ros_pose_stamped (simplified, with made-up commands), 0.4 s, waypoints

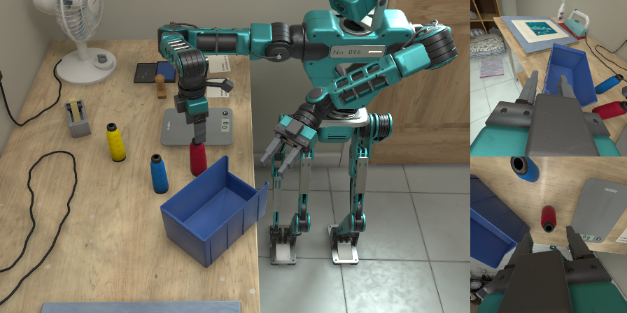R 335 -457 168, 0 0 -100, -94 -34 0, 69. L 483 -261 181, 72 -59 -36, -62 -78 4, 42. Camera 1315 -357 1075, -69 0 -72, 1 100 0
right_pose: {position: {x: 0.3355, y: -0.4567, z: 0.1676}, orientation: {x: -0.820, y: 0.573, z: 0.001, w: 0.001}}
right_gripper: {position: 0.0695}
left_pose: {position: {x: 0.4833, y: -0.2606, z: 0.1810}, orientation: {x: 0.782, y: -0.261, z: 0.528, w: 0.203}}
left_gripper: {position: 0.0422}

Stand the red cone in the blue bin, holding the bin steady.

right_pose: {position: {x: 0.3354, y: -0.4567, z: 0.1678}, orientation: {x: -0.820, y: 0.573, z: 0.001, w: 0.000}}
left_pose: {position: {x: 0.5024, y: -0.2830, z: 0.1636}, orientation: {x: 0.737, y: -0.280, z: 0.574, w: 0.218}}
